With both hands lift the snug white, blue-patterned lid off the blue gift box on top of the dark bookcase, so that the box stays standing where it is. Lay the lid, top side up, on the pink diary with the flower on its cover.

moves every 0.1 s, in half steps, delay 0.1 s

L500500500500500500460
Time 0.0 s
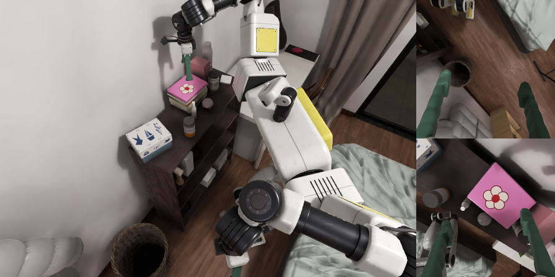C554 R476697494500600500478500598124e545612523 L516692284500600500522500402124e588610262

R495502492 L499500502506508506460
R486506480497498501500 L498500503516520512460
R476508467496496500500 L497500505526532523460e559558438
R470510456496494500500 L494502506531542533460
R468512452495494501500 L492502509534548540460
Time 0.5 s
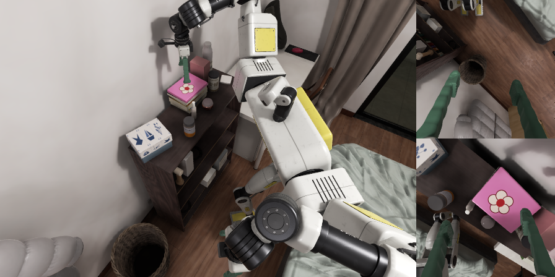C554 R471699488500600498475502597124e539612522 L515691285486597518499518402080e599621250

R467514454495494501500 L492502514531546542460
R467512459495494501500 L490500517528542543460
R471512463495496501500e462518505 L489500519523538542460
R475512468496496502500e463522510 L488500520518532539472
R478510470496496502500 L488500520515528537500
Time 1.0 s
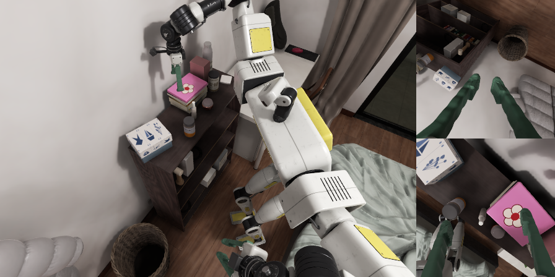C554 R464702477500600494471506595124e528615521 L512692289464579549453530417008e609658231

R477508472495496501500 L489498519512526538500
R479510473495496501500 L489502519512524538500
R482510472496496502500 L488504520509522538500e454646484
R482510472496496502500e476508497 L486502522508520537500e466626498
R477510472495496501500e467516501 L485504528509520543500e485618510
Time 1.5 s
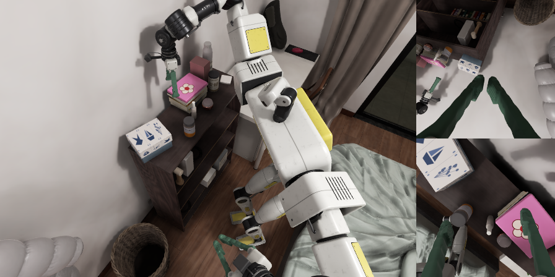C554 R458704470499600490467509594124e522616519 L509692294452558566428516433007e600695225

R475512468495494501500e462518498 L482502538507522554500e496622521
R472514464495494501500 L477506545505522561500e495634532
R471514459495494501500 L473506549503520568500
R469514458492494502500 L467508555502518569500
R471514459492492502500 L465510561500512570500
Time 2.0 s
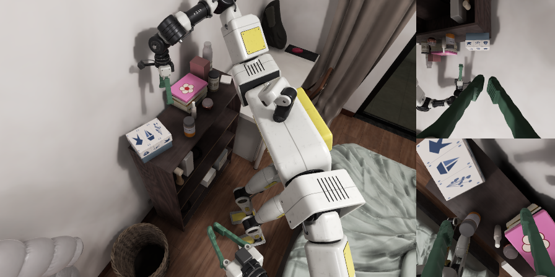C554 R451708460499599485462513592124e513619516 L502694306442524578419474448007e597729234

R471516463492492502500 L464510567495508570500
R472516464493494503500 L462512570491504569500
R472516464493494503500 L460514574489500568500
R474514466493492503500 L459518576487496564500
R476514467493492503500 L455520578481494561500
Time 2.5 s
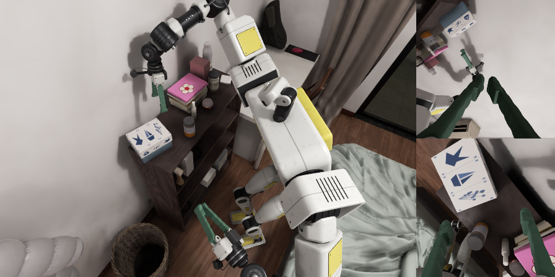C554 R443712450498598479455518588124e505621512 L492697325439493579450427455007e589757254

R478514470492494505500 L454520580479490557500e451572592
R479514473491494504500e475526506 L455522582478488555500
R481514474492494502500e473530507 L455522585475488553500
R482514475493494503500e476524502 L451524587470486550500
R482514475493494503500 L449528588465486549500
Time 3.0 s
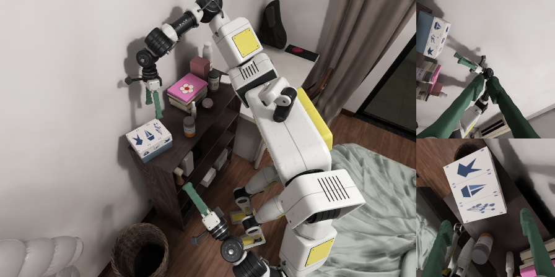C554 R438716442497596473450522584124e499627511 L479703347439479576498404471007e577773280

R482514475493494503500 L449530588464484548500
R484514476493494503500 L449532591460484546500
R485514479493494503500 L448534593459484545500
R485514482492492505500 L449536591455486543500
R487514483493492503500 L449536588452486541500
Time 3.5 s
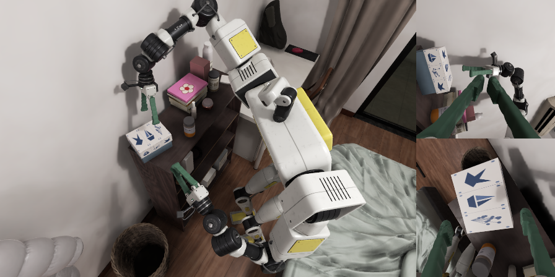C554 R434720436497594467444525579124e495630510 L466711372438479575541409508007e566778301

R489512484493494503500 L451536585449486542500e456498553
R489514484493494503500 L453538581447488540500e456494548
R489514487492494505500 L455540578445490537500e455488536
R491514488492494505500 L457538574443492536500e450484524
R493514489493494503500 L461540568440494536500e448482515
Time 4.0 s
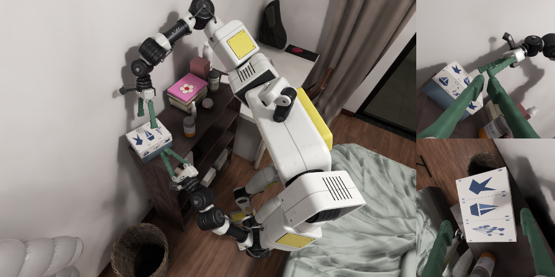C554 R431723432496592461439528574124e492634511 L453719393436492576566444550007e554776313

R494514491493494503500 L465542558439496535500e446478507
R494512491492494505500 L468540548439500535500e444472496
R497512493493494503500 L473538540440502534500e443470489
R499510495495494504500 L481532528445504529500e448470485
R498510496495496504500 L489526519455506524500
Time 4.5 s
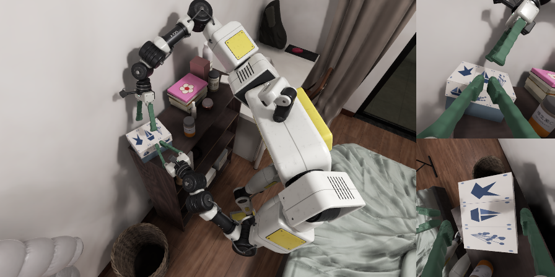C554 R429727430495590456434530569124e491637513 L446729406435513575576499565007e540770312

R499506497496496502500 L494518510467504515500
R500504500 L497512505478504510500
R500502500 L499506502490502505500
hold
L500500500500500500500
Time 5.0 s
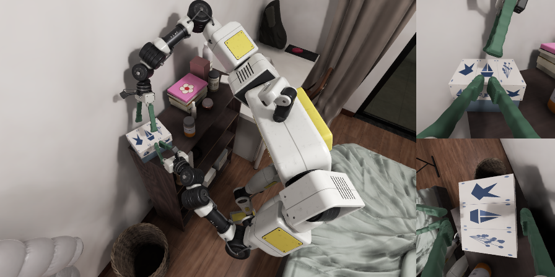C554 R429728430495589455432530567124e491639514 L445732407436520574577517562007e536766310

L500498500
R500502500 L499502502
R501512498 L492512509
R502524497 L488524516
R502532497 L489532514
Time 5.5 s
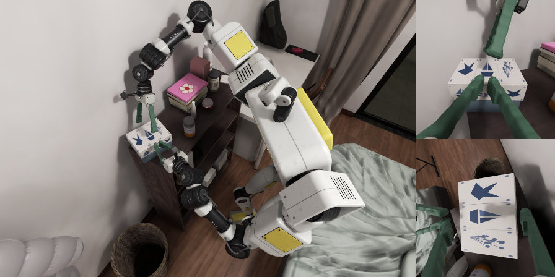C554 R430730429495589455432530567124e490639514 L443734409436520574577517562007e536767311

R501536498 L493536508
R500534500 L497534501
R500530500 L500530500
R500520500 L500520500
R500514500 L500514500
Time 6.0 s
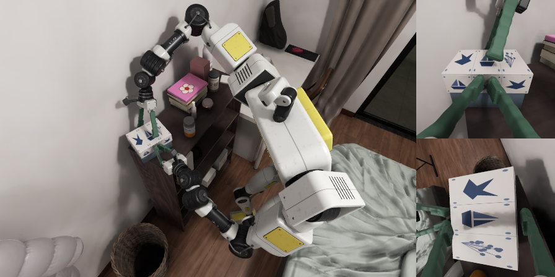C554 R430738429495589455432530567124e487643514 L442742410436520574577517562007e540770311

hold
hold
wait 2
R501500498
R504502493 L496498507
R508502491 L493498512
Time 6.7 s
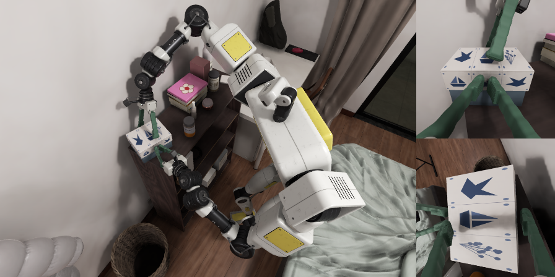C554 R430739429495589455432530567124e487643513 L442743410436520574577517562007e540770312

R508502491 L493498512
R506502490 L495498509
R507502488 L495498509
R507502488498498499500
hold
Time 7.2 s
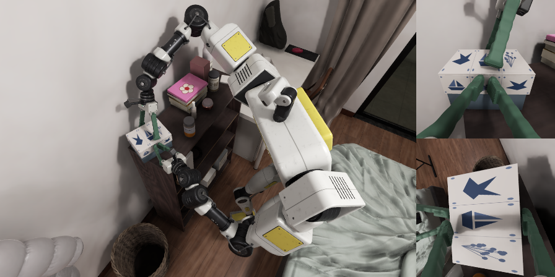C554 R431740428494589456433529568124e487643513 L441742412436520574577518562007e539769313

R507500492
R507496492 L496498507
R507490492 L496492507
R506482490 L494486506
R506478490 L494482506
R506474490 L496478507
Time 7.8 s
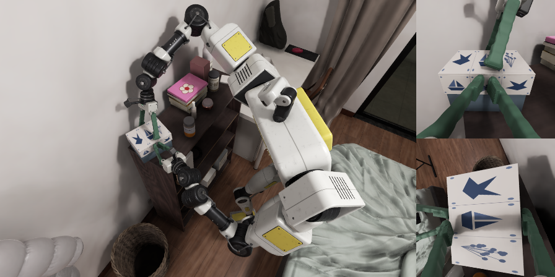C554 R431738428494589455433529568124e488642513 L441740412436520574577517562007e538768313

R508470491 L496474507
R508466491 L495470509
R507464492 L495468509
R508464491 L496468507
R506462490 L496468507
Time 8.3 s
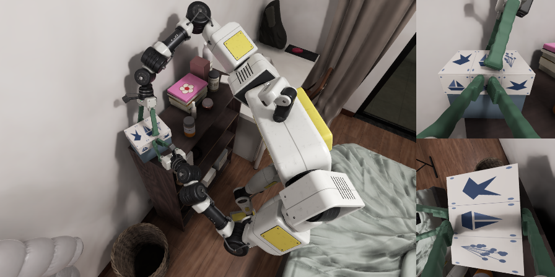C554 R431730428494589455433529568124e490638513 L441732412436520574577517562007e533765313

R506460490 L496464507
R508460491 L495464509
R508462491 L495466509
R508468491 L496472507
R506476490 L496480507
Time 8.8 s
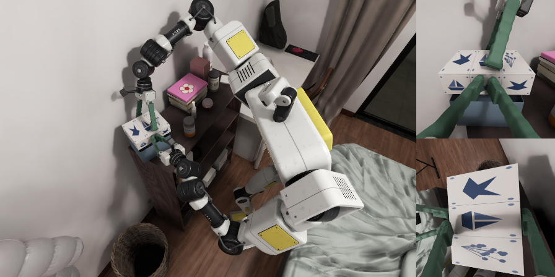C554 R431721428494589455433529568124e493634512 L441723412436520574577517562007e526760313

R506484490 L495490509
L493496508
R508496491
hold
hold
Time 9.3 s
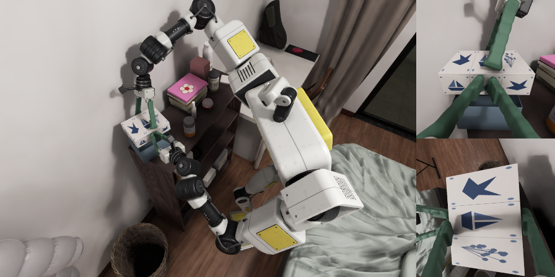C554 R431718428494589456433529568124e493634512 L441720412436520574577517562007e525759313

R513496501 L501502517
R520494512498498499500 L506500529498502499500
R527492528497502498500 L513498543498504499500
R534490540497502498500 L521496555498506499500
R542490551498504499500 L525496567498506499500
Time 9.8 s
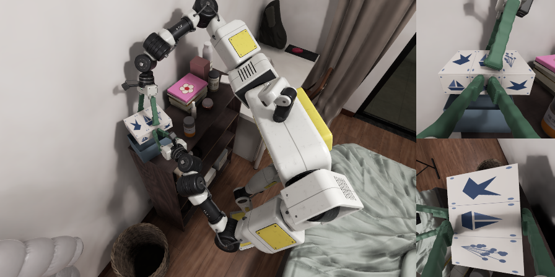C554 R435717434493589455434530569124e498634519 L445719419438520576578518560007e524758316

R545490558498504499500 L529496572500506500500e498500550
R546490559497504498500 L531498575500508500500e500500554
R547492561498504496500 L530498577498508499500
R545492560499504497500 L530498577498508499500
R545494560499504497500 L530500577499508497500e487484532
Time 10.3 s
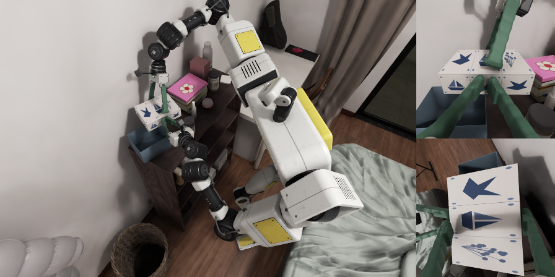C554 R445715452490589456439529574124e512640534 L454717436443520579582518555007e524758327

R545494560497506498500 L531500575499508497500e480478521
R545494560497506498500 L530500577498508499500e471470513
R547498561499504497500 L530504577498508499500e470470515
R545498560499504497500 L530504577500508500500e469466516
R545498560498504496500 L530504577500508500500e464458513
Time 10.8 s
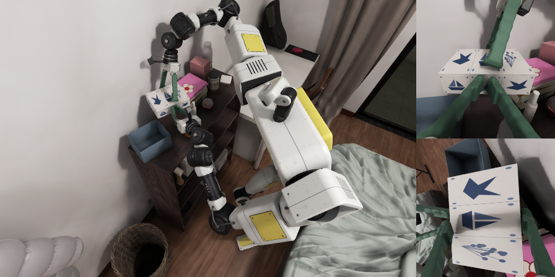C554 R455714471486589457444529578124e526653547 L463717454448520583585517549007e518752331

R543500557498504496500 L530506574498508499500e461450514
R535502542498504496500 L522506560498508499500e468456514
R527502526 L513506543e477468512
R521502515498500496500e514520508 L509506536498504499500e480474514
R519500514e524502507 L508506533498504499500e482474515
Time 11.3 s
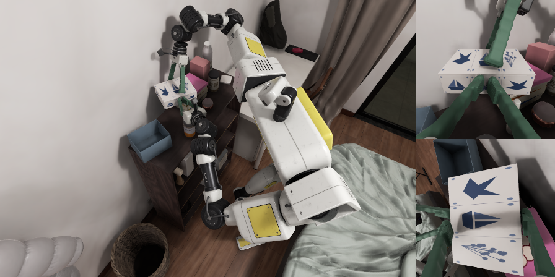C554 R462714483485589457448529580124e531667553 L469717466452520585588517545007e511743332

R521498515498500499500e529494506 L509504536e483472516
R522500518498500499500e531494507 L511504540500504500500e485472517
R523502521497502498500e534496506 L513506541e484470518
R523502521e534498506 L511506540498504499500e483468520
R523502521497500498500e535494505 L511504540498504499500e484468523
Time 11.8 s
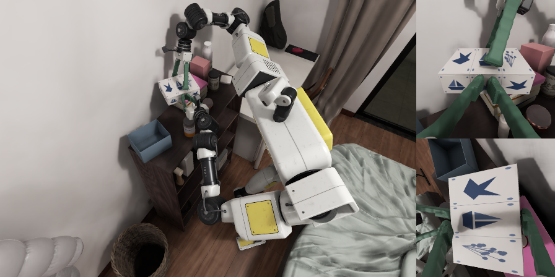C554 R466714490483589458450529581124e540666555 L473718473454520587589517543007e507737334

R524502522498502496500e543484503 L513506543497504501500e483464525
R530504532498502496500e562464498 L517508553497506501500e481452528
R533504539497502498500e578448491 L520508559498506499500e484454535
R532504536497502498500e573450488 L520508556498506499500e487458537
R527504526497502498500e555460487 L517508545e488460530
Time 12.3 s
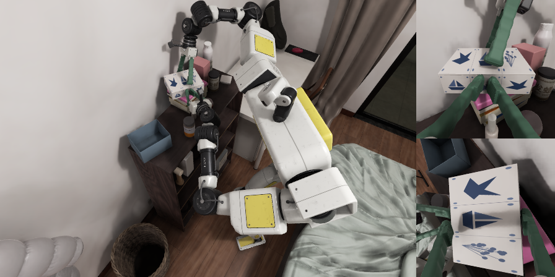C554 R472716502482589459453529583124e556656554 L478719484458520589591517539007e503727340

R518502513e538470488 L510504534500504500500e490462524
R511502505497500498500e522480490 L503506525e493472519
L499504518e496484514
R505500491
L498502511
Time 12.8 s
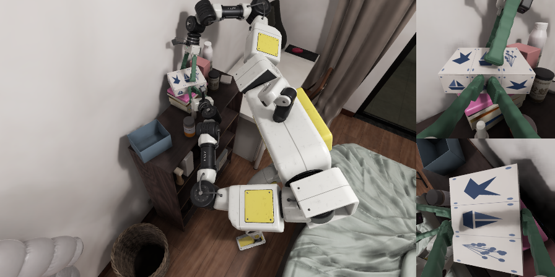C554 R474716505481589459455529584124e562651552 L480719487460520589591517537007e501722342

hold
R505502489 L498504511
R505512489 L495512511
R503520490 L495520511
R502524489 L495524511
R503524490 L495522511
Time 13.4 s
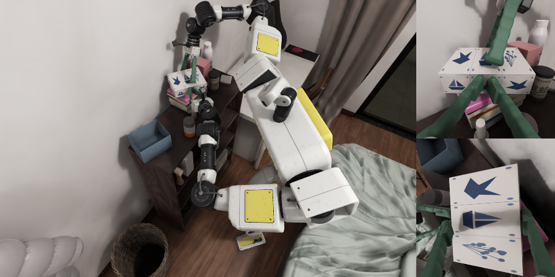C554 R474719506481589459455529584124e562652552 L480723488460520589591517537007e502723342

R505522489 L497520510
R505516489 L497516510
R505510489 L497512510
R505508489 L497510510
hold
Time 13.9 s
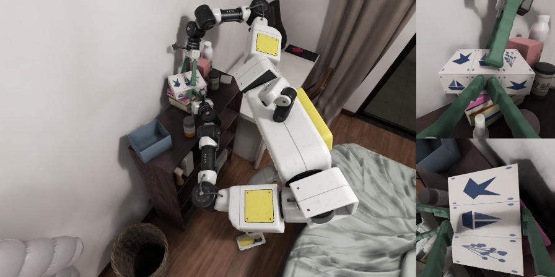C554 R474723506481589459455529584124e562653553 L480725488460519589591517537007e502724341

hold
R501504494 L499508502
R498500499 L500506496
R497488505 L502492492
R498470508 L503472488
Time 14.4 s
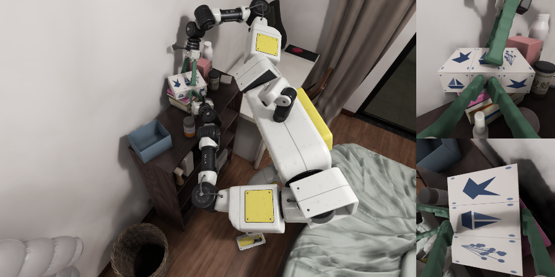C554 R474722506482589458454530584124e562653553 L480725487460520589591517537007e502724341

R500456507 L508460484
R503448507 L509456482498500499540
R504444509e512450480 L512454477500500500540
R504442512e518440471 L514458469500500500540
R507440516 L519462458500500500540
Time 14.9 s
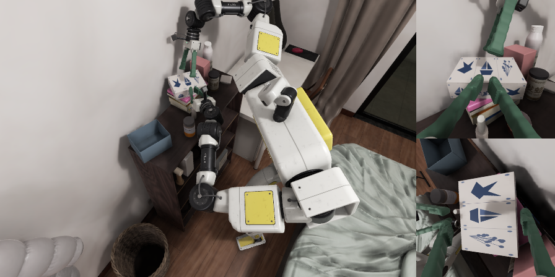C554 R475708509482589458454531583124e564643548 L483714481460520589591517537022e500720337

R508440517 L521466450500500500540
R508442521 L523468446500500500540
R508448521 L525476443500500500540
R510452522 L526480446500500500540
R509458520 L524484449500500500540
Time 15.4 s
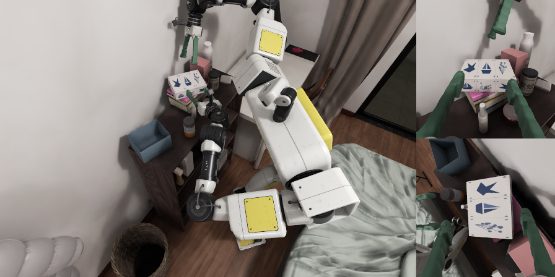C554 R477693514482589458454531583124e567633542 L489706467460520589591517537093e498719327

R507468516 L519490458498500499531e499500474
R504478512 L514494469
R503488511 L510498480
R502494508 L505498489
R501496503 L501498494
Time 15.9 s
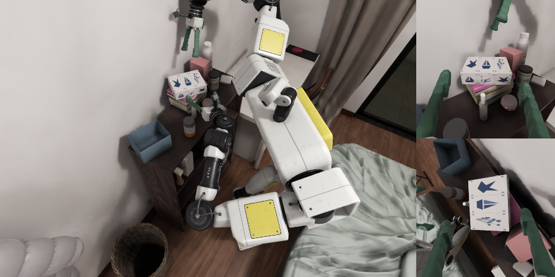C554 R478688517483589457454531583124e567628538 L493705459460521589591517537124e498719322

hold
R500500500
hold
hold
hold
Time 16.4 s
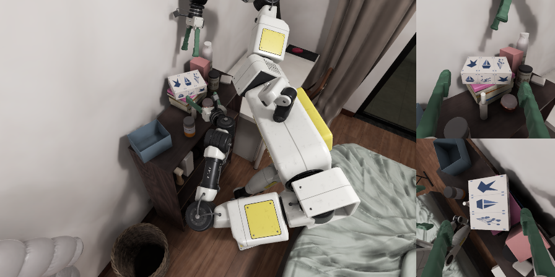C554 R478688517483589458454531583124e567627538 L493704458460521589591517537124e497718322

hold
hold
hold
hold
hold
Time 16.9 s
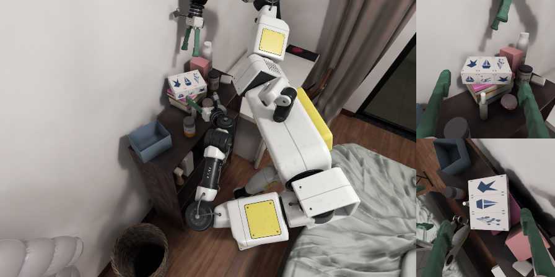C554 R478688517483589458454531583124e567627538 L493704458460521589591517537124e498718322

done
